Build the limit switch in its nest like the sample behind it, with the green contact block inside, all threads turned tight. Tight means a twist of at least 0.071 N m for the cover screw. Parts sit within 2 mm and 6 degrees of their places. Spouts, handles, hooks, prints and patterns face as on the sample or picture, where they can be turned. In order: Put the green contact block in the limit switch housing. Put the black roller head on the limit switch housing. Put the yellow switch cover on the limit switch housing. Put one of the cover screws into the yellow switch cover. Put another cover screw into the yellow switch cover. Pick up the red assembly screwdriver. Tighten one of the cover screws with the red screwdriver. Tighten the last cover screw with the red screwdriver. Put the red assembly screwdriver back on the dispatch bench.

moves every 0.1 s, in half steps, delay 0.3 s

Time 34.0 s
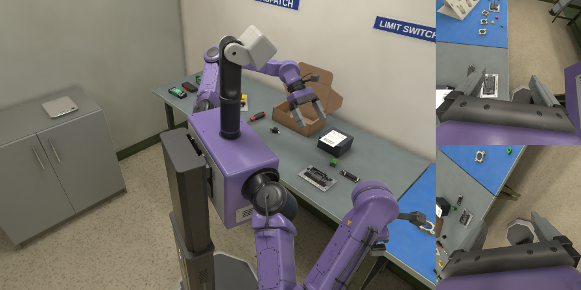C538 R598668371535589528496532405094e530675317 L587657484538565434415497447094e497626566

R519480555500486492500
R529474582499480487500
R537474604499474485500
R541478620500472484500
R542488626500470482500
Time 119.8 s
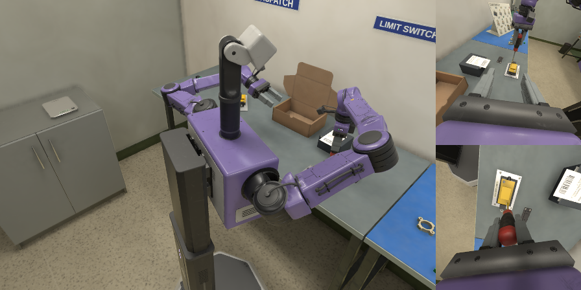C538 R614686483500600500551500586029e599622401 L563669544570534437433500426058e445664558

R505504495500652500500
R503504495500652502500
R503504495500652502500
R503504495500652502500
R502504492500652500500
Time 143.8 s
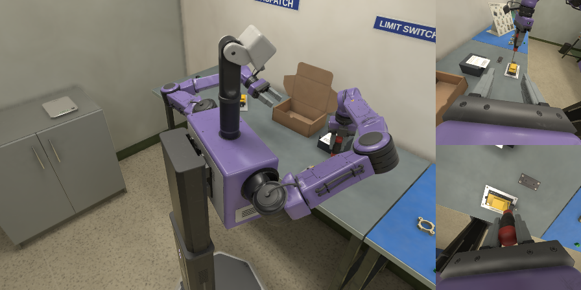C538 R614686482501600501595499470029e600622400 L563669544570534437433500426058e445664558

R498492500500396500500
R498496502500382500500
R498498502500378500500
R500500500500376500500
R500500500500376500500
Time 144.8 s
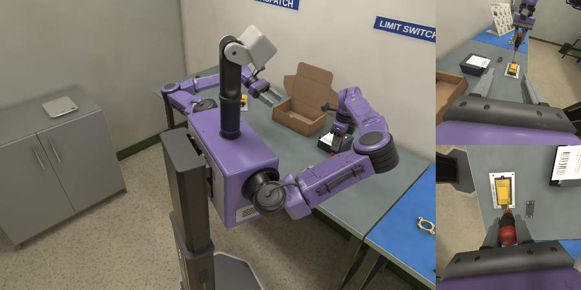C538 R614685482500600500561500579029e599622400 L564669544570534437433500426058e445664558

hold
hold
hold
hold
R500500500
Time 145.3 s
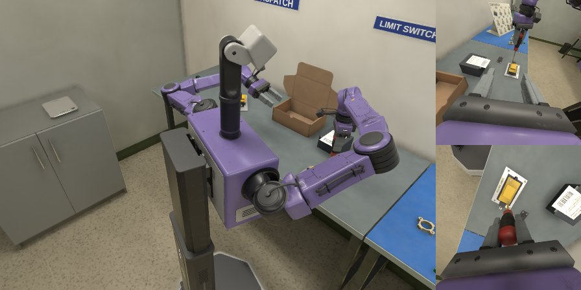C538 R614685482500600500518500598029e599622400 L564669544570534437433500426058e445664558

R502504502
R502512502
R500518500500506500500
R500516500500540500500
R502508500500582500500
R502508500500616500500
R504508499500632502500
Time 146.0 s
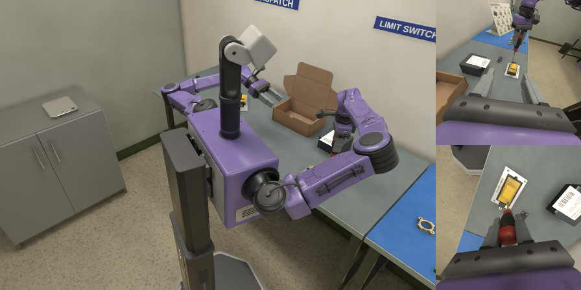C538 R614687482500600500523500597029e600623400 L564669544570534437433500426058e445664558

R504508499500636500500
R502508498502638500500
R502508498500638500500
R502508498502638500500
R502508498502638502500
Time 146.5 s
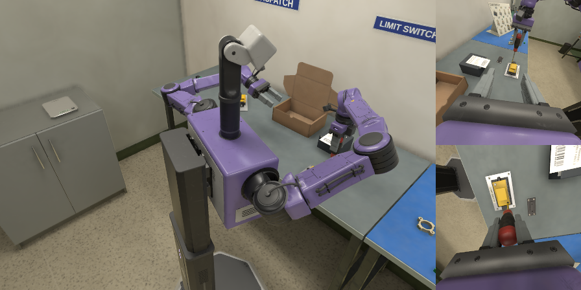C538 R614687482500600500587500548029e600623400 L563669544570534437433500426058e445664558

R503506497500638500500e498498498
R500506498500640500500
R500506498500640500500
R500506498500640500500
R500506498502638500500
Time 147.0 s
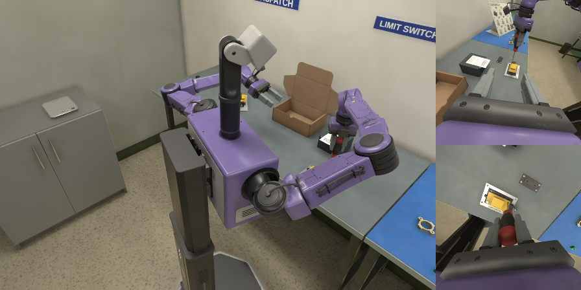C538 R615687482500600500591500458029e600623400 L563669544570534437433500426058e445664558

R500506498502638500500
R498506498502632500500
R500506498500598500500
R500506500
hold
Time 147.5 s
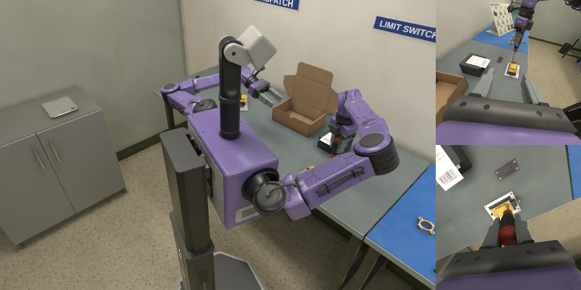C538 R615687481500600500520500402029e600623399 L563669544570534437433500426058e445664558

hold
hold
hold
R500506500500542500500
R500506498500586500500
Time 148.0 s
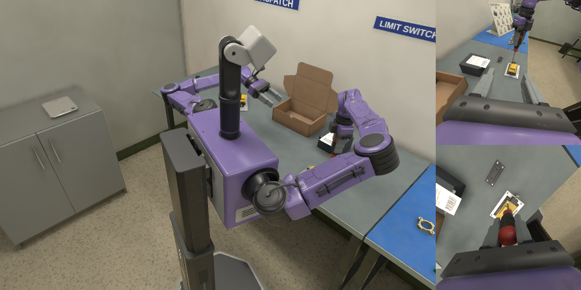C538 R614687481500600500496500400029e600623399 L563669544570534437433500426058e445664558

R498506498500622500500
R498506498502636500500
R498506500500640500500e498496500
R498506500500640500500
R500506502500640502500
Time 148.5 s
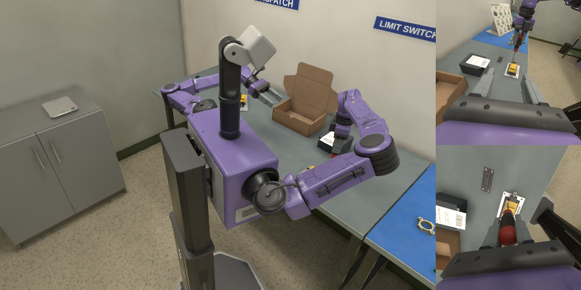C538 R614687481500600500446500416029e600623399 L563669544570534437433500426058e445664558

R500506502500640500500
R500506502500642500500
R500506500500634500500
R500506500500600500500
hold
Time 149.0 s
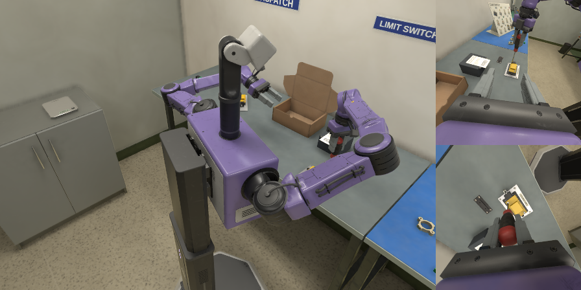C538 R614687481500600500400500495029e600623399 L563669544570534437433500426058e445664558

hold
hold
hold
hold
R500496500
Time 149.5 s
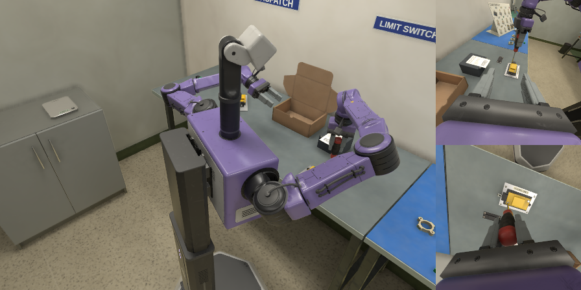C538 R614687481500600500407500537029e600623399 L563669544570534437433500426058e445664558

R500488500500494500500
R500486500500456500500
R500488498500410500500
R500494498500374500500
R503498497500358500500
R502500498500352500500
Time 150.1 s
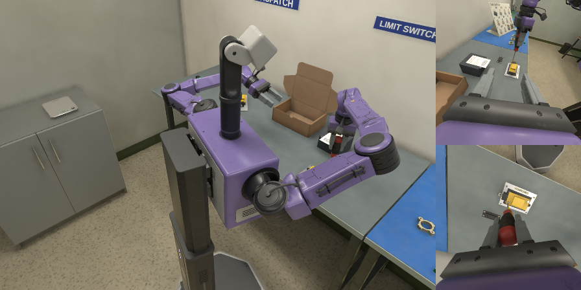C538 R614686481500600500404500527029e600622399 L564669544570534437433500426058e445664558

R502500498498350500500
R502500498500350498500
R502500498500350498500
R502500500500350500500
R502500500500350500500
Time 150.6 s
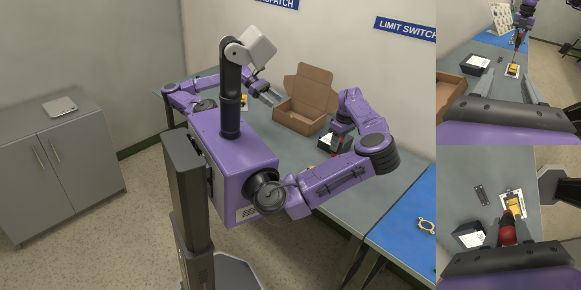C538 R614686481500600500423500436029e600622399 L564669544570534437433500426058e445664558

R504500501500350500500
R503500503500350500500
R502498502500350498500
R502498502500350498500
R500498502500350498500
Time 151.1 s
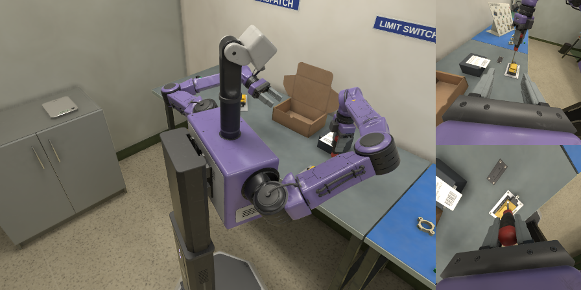C538 R615686481500600500524500403029e600622399 L564669544570534437433500426058e445664558

R500500502500350500500
R500500502500348500500
R500500502500348500500
R500500502500350500500
R498498502500350500500
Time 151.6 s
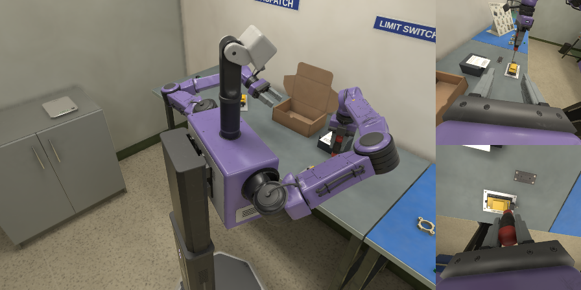C538 R615686482500600500595500470029e600622400 L564669544570534437433500426058e445664558

R498498502500350500500
R496498501500350500500
R496500501500350500500
R496502499498356500500
R498510500500394500500
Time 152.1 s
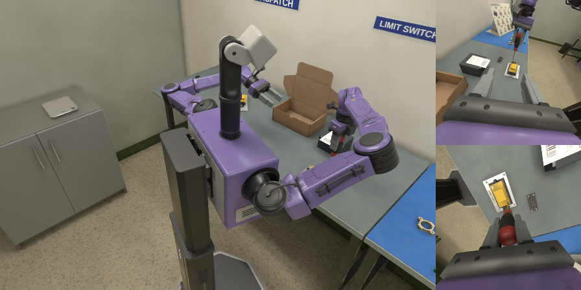C538 R615685482500600500581500558029e600623400 L564669544570534437433500426058e445664558

R500518498500446500500
R500518500500522500500
R502512500500584500500
R502508500500626500500
R504508501500646500500
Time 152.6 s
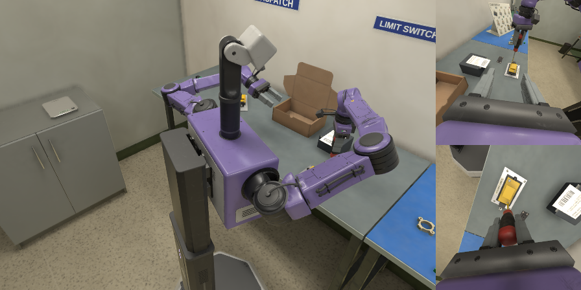C538 R614687482500600500523500597029e600623400 L564669544570534437433500426058e445664558

R504508499500652500500
R504508499502654500500e500500498
R503506497502654500500e500498498
R503506497502654500500
R502506498500654500500
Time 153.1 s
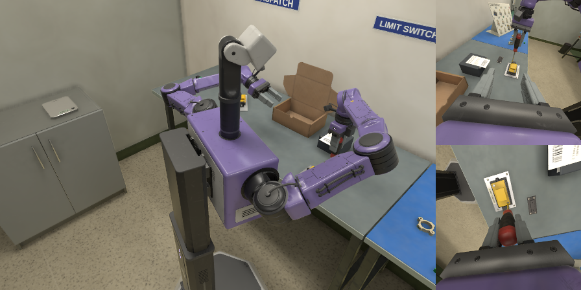C538 R614687482500600500591500541029e600623400 L563669544570534437433500426058e445664558

R502506498500654502500
R500506498500656502500
R501506496502648500500
R500506498502610500500
R500506498
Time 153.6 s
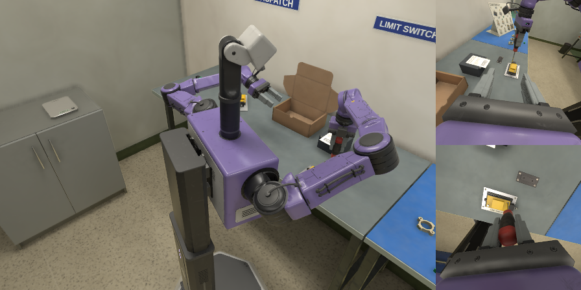C538 R615687482500600500587500451029e600623400 L563669544570534437433500426058e445664558

hold
hold
hold
R500506500500502500500
hold
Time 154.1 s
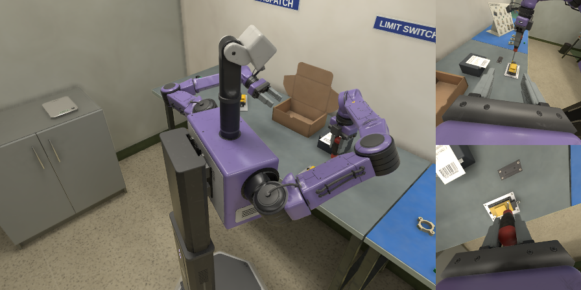C538 R615687481500600500546500411029e600623399 L563669544570534437433500426058e445664558

R500506500500526500500
R500506500500568500500
R500506498500610500500
R498506498500634500500
R498506498500646500500
R498506498500648500500
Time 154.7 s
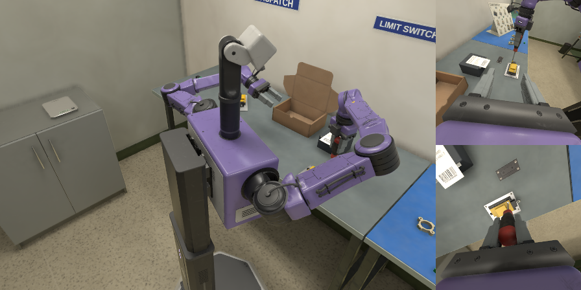C538 R615687481500600500535500407029e600623399 L563669544570534437433500426058e445664558

R498506500500650500500
R498506500500650500500
R498506500500650500500
R498506500500650502500e498498502
R498506500500650502500
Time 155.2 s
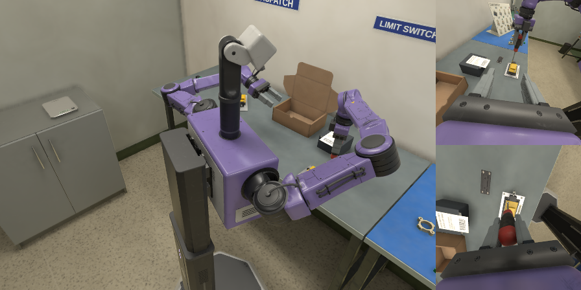C538 R614687481500600500437500422029e600624398 L563669544570534437433500426058e445664558

R500506502500652502500
R498506502500628500500
R500506500500584500500
R500506500
R500506498500516502500
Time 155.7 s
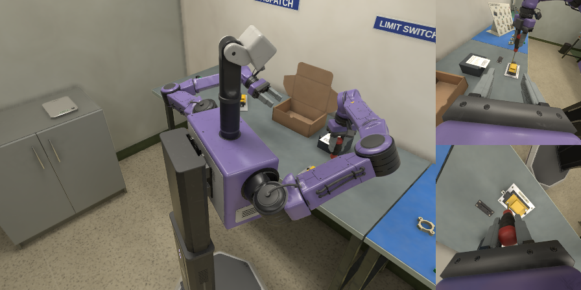C538 R614687481500600500401500512029e600623399 L563669544570534437433500426058e445664558

hold
R500506500
hold
R500504500
R500496500
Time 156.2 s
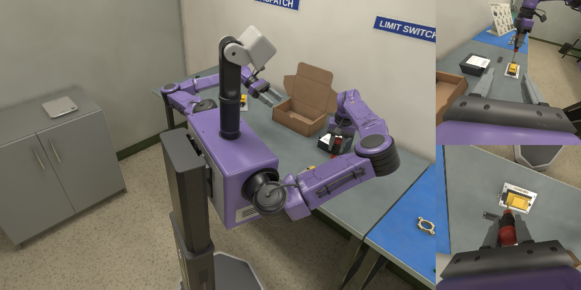C538 R614687481500600501407500537029e600623399 L563669544570534437433500426058e445664558

R500488500500494500500
R500486500500456500500
R500488498500410500500
R500494498498374500500
R502498498498358500500
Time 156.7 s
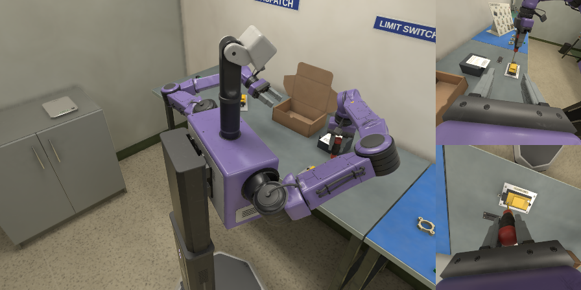C538 R614687481500600500407500536029e600623399 L564669544570534437433500426058e445664558

R502500498500352500500
R502500498500350500500
R502500498500350500500
R502500498500350498500
R502500498500350498500
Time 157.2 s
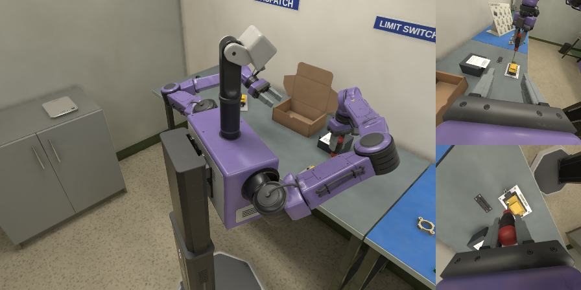C538 R614686481500600500411500454029e600623399 L564669544570534437433500426058e445664558

R504500501500350500500
R504500501500350500500
R502500502500350500500
R502500502500350500500
R502498502500350500500
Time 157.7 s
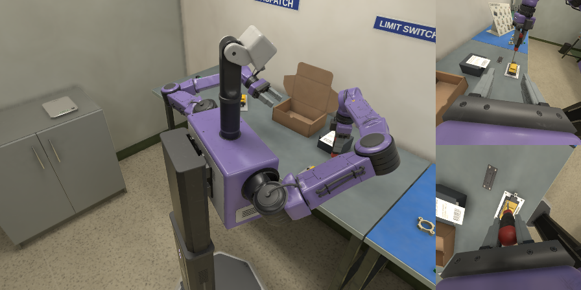C538 R615686481500600500494500400029e600623399 L564669544570534437433500426058e445664558

R502498502500350500500
R500498502500350500500
R499500504500348500500
R497500503500348500500
R498500502500350500500
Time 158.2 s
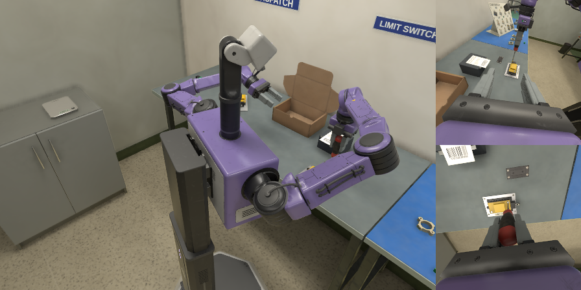C538 R615686482500600500582500443029e600623400 L564669544570534437433500426058e445664558

R498500502500350500500
R498500502500350500500
R498498502500350500500
R496498499500350500500
R496500499500356500500
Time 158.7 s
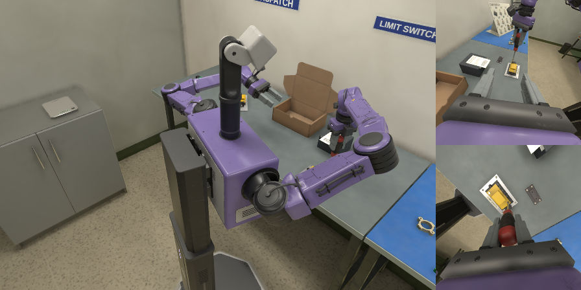C538 R615686482500600500595500531029e600623400 L564669544570534437433500426058e445664558

R497510497500394500500
R498518500500446500500
R500518500500522500500
R502512500500584500500
R504508501502626500500
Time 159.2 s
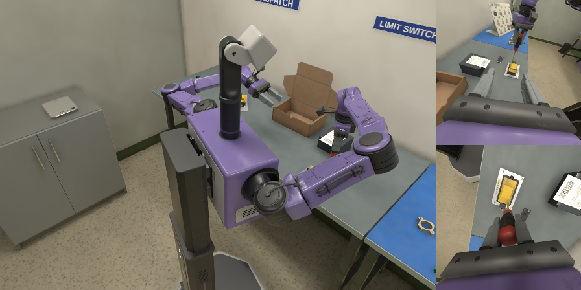C538 R614686482500600500523500597029e600623400 L564669544570534437433500426058e445664558

R504508499502646502500
R504508499502652502500
R504506499500654502500
R502506498500654500500
R502506498500654500500e500498500
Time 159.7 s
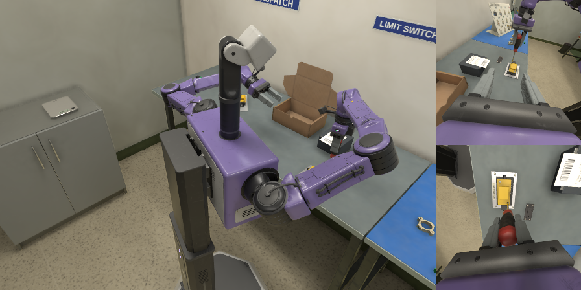C538 R614687482500600500575500567029e600624400 L563669544570534437433500426058e445664558

R500506498500654500500
R503506497502654500500
R501506496502656500500
R501506496502648502500
R500506498500610500500
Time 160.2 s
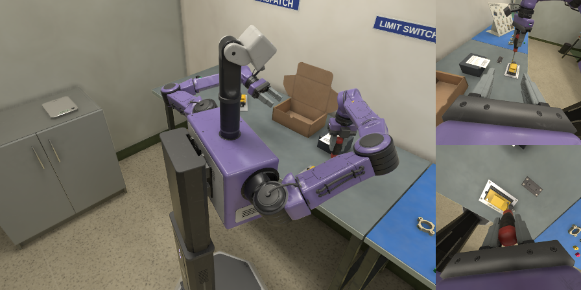C538 R615687482500600500595500470029e600624400 L563669544570534437433500426058e445664558

hold
hold
hold
hold
hold
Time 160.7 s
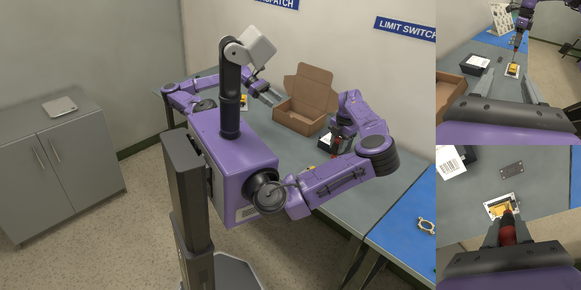C538 R615687481500600500547500412029e600624399 L563669544570534437433500426058e445664558

R500506500500546500500
R500506498500590500500
R500506498500628500500
R498506498500636500500
R500506498500604500500
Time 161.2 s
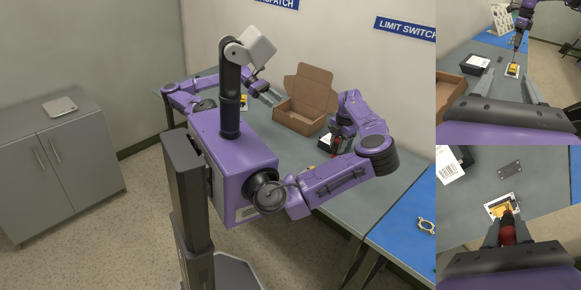C538 R615687481500600500537500407029e600624399 L563669544570534437433500426058e445664558

hold
hold
hold
R500506500500504500500
hold
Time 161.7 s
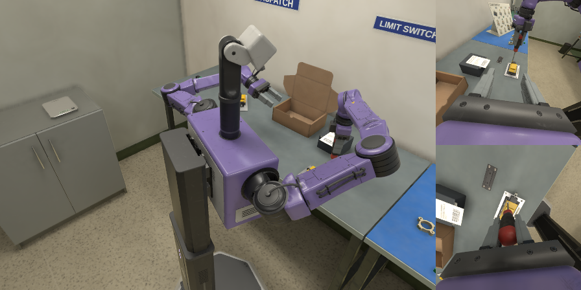C538 R614687481500600500470500405029e601624399 L563669544570534437433500426058e445664558

hold
hold
R500506500500546500500
R500506500500590500500
R498506500500628500500e498498500
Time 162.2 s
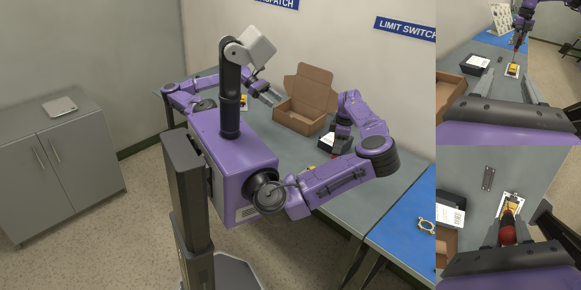C538 R614687481500600500467500405029e601624399 L563669544570534437433500426058e445664558

R498506500500644502500
R498506500500650502500
R498506502500650502500
R498506502500650500500
R498506502500644500500
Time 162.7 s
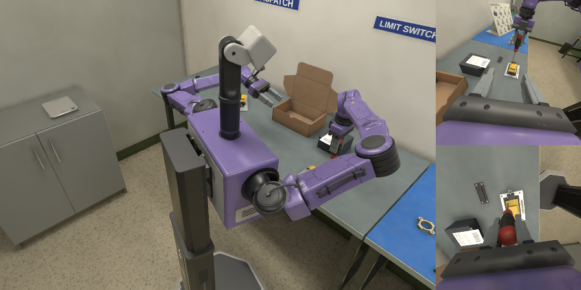C538 R614687481500600500417500444029e601624398 L563669544570534437433500426058e445664558

R498506502500606500500
R500506500500562502500
hold
hold
hold
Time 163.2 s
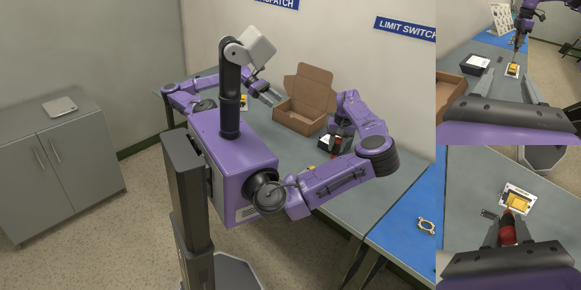C538 R613687481501600500406501534029e601624399 L563669544570534437433500426058e445664558

hold
R500504500500492500500
R500502500500484500500
R500494500500482500500
R500488500500482500500
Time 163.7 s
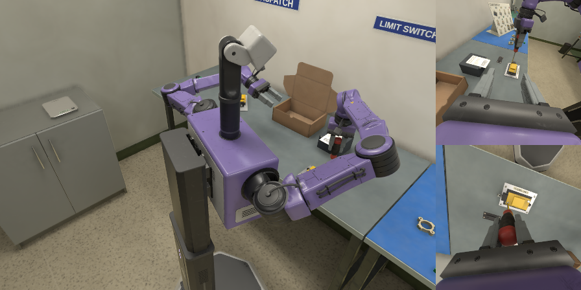C538 R614687481500600500407500536029e601624399 L563669544570534437433500426058e445664558

R500486500500458500500
R500490498500426500500
R500494498500396500500
R503498497500384500500
R502498498498378500500
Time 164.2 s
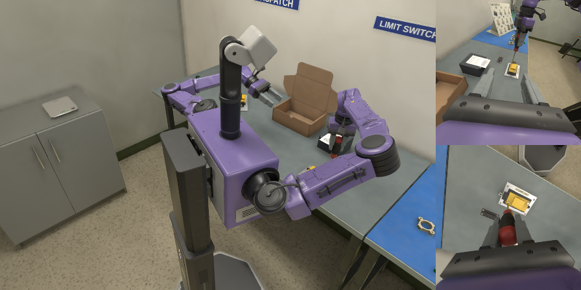C538 R614686481500600500402500520029e600624399 L564669544570534437433500426058e445664558

R502500498498378500500
R502500498500376500500
R502500498500376500500
R504500499500376500500
R502502500500382500500
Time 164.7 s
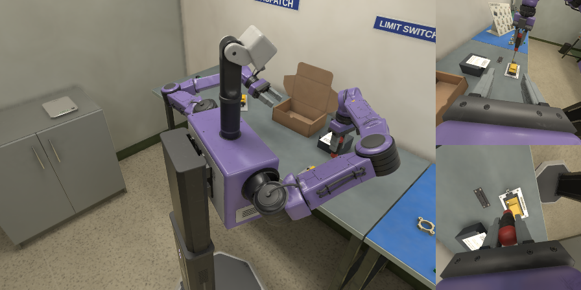C538 R614686481500600500422500438029e600623399 L564669544570534437433500426058e445664558

R502510500500414500500
R500518500500456500500
R500518500500518500500
R498510500500568500500
R498508500500602500500
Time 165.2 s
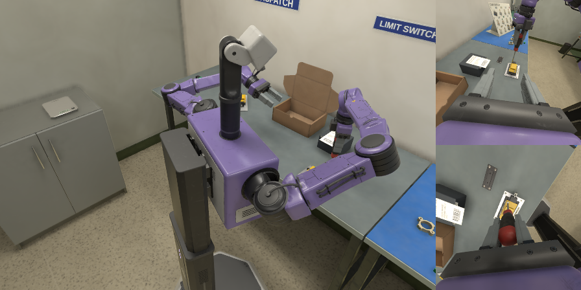C538 R615687481500600500479500402029e600624399 L564669544570534437433500426058e445664558

R498508500500616500500
R498508500500622500500
R498508500500618500500
R498508500500590500500
hold
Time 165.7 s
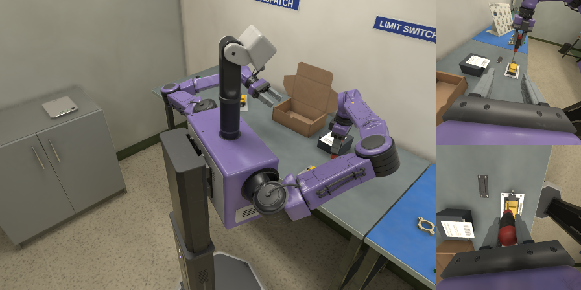C538 R614687481500600500435500424029e601624399 L563669544570534437433500426058e445664558

hold
hold
hold
hold
R500506500500534502500
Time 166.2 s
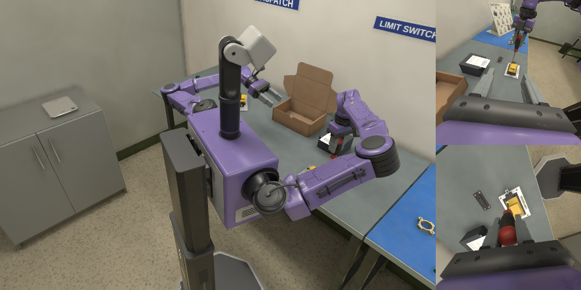C538 R614687481501600500408501461029e601624399 L563669544570534437433500426058e445664558

R500506500500566502500
R500506500500592502500
R500506502500596502500
R500506500500574500500
hold
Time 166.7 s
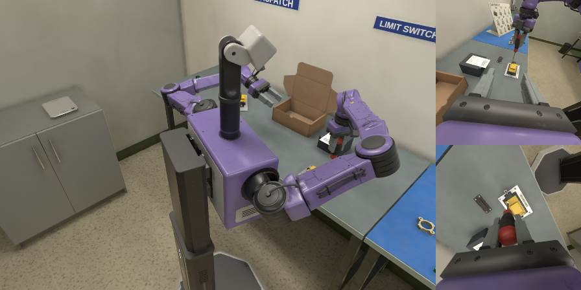C538 R614687481501600500402500479029e601624399 L563669544570534437433500426058e445664558

hold
hold
hold
R502506500500506502500
hold
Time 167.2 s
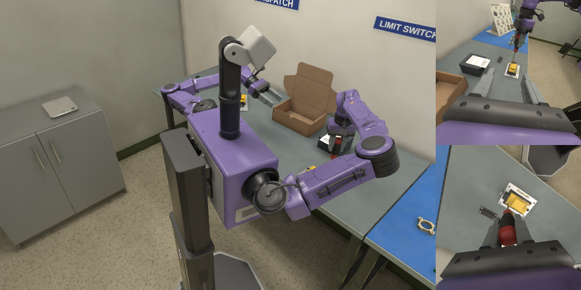C538 R614687481501600500401501515029e601625399 L563669544570534437433500426058e445664558

hold
hold
R500506500500494500500
R500500500500486500500
R500486500500486500500
R496470501
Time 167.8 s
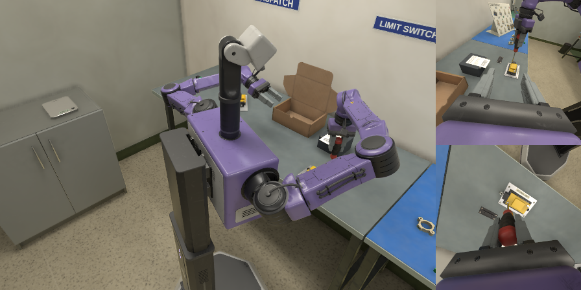C538 R614687481500600500401500516029e601625399 L563669544570534437433500426058e445664558

R477468511500492500500
R452476522500490500500
R426490537500486500500e485484531
R412498544500486500500
R419504542500488500500
